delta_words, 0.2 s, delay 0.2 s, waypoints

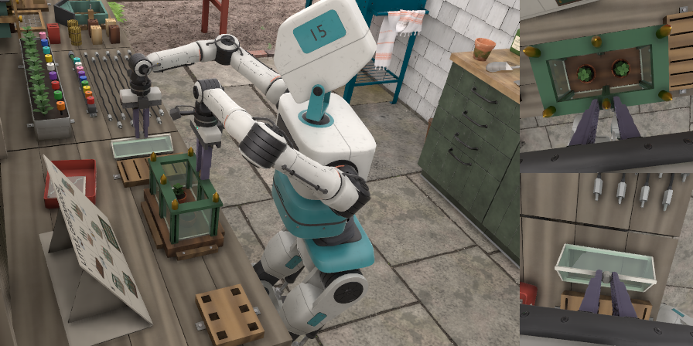R -300 1009 1590, 0 100 0, 92 0 39, 18. L -63 903 1254, 0 100 0, -40 0 92, 30. Base. Camera 1079, 7 58 81, 99 -11 0

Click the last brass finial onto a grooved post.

R down 1 ccw 1 close 17 L up 28 tipaway 0 B500500500
